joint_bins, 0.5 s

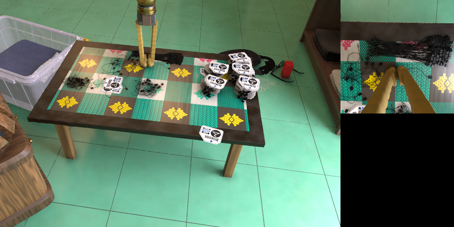R joints 5 66 103 0 10 -58, 826 -65 21, 0 0 -100, 81 -59 0, 1. Camera 237 -897 737, 47 53 -71, 78 -63 4

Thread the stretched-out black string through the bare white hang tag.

128 128 128 128 128 128 9
